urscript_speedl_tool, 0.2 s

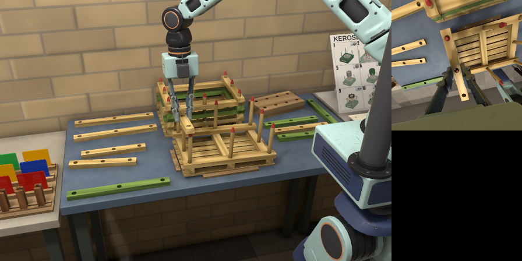R -44 558 1040, 2 100 -8, 97 0 23, 23. Base. Camera 726, 0 51 86, 100 1 0

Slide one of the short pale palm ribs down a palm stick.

speedl(in_tool([0.000, 0.003, -0.009, 0.00, 0.00, 0.00]), a=5)
rq_move(255)
set_base([0.000, 0.000, 0.00])
